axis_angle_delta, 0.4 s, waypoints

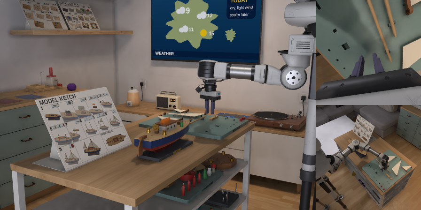R 732 -237 81, -1 0 -100, 98 -20 -1, 26. Base. Camera -153 1639 521, 54 -82 -19, -84 -55 0

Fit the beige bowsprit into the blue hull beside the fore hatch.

position: 1.1 -6.8 -2.5; rotation: -0.01 0.00 1.00 12.1
base: 0.0 0.0 0.0
